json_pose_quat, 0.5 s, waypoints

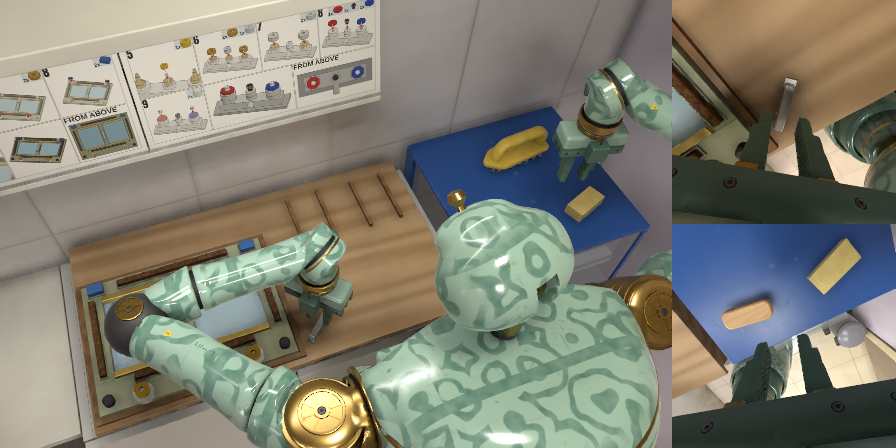R 400 -366 1060, 0 0 -100, -25 -97 0, 28. L 359 154 914, 0 1 -100, -73 -69 -1, 25. Base. Camera -158 325 1938, 55 -21 -81, -35 -94 1
{"right": {"position": [0.400, -0.366, 1.060], "rotation": [0.001, 0.992, -0.126, 0.001], "gripper": 0.028}, "left": {"position": [0.359, 0.154, 0.914], "rotation": [0.004, -0.919, 0.395, 0.001], "gripper": 0.025}, "base": [0.000, 0.000, 0.000]}

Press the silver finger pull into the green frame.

{"right": {"position": [0.399, -0.366, 1.060]}, "left": {"position": [0.359, 0.154, 0.909], "rotation": [0.002, -0.919, 0.395, -0.001], "gripper": 0.021}}
